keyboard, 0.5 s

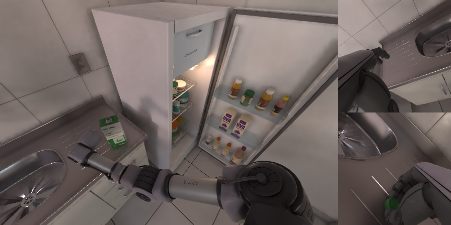R -437 672 352, 0 100 0, -91 0 41, 19, tips 16 31 123, 22 65 124, 5 65 124, -11 40 63, -27 38 57. L -571 374 -289, 0 100 0, 91 0 -41, 96, tips 15 38 106, 29 -133 105, 5 -133 105, -19 -133 101, -45 -125 81. Base. Camera 1516, 0 70 72, 100 0 0

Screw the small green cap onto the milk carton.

R> d2 r40 s3 q2 x15 thumb 0 -6 3 index 0 2 1 middle 0 2 1 ring 0 1 -5 little 0 0 -3
